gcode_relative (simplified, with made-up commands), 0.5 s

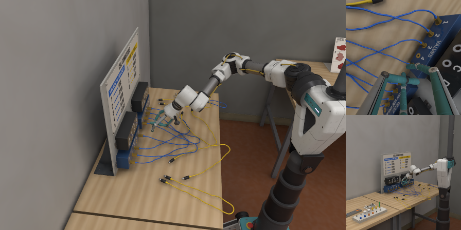R 659 -319 98, 54 -11 -83, 81 -18 55, 35, tips 0 41 169, 14 8 200, -13 8 200. Base. Camera 663 789 1052, -7 -79 -61, -100 7 3

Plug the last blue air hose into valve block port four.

G91 G1 X-48.0 Y-108.7 Z0.3 A0.0 B0.8 C1.0 S34.9
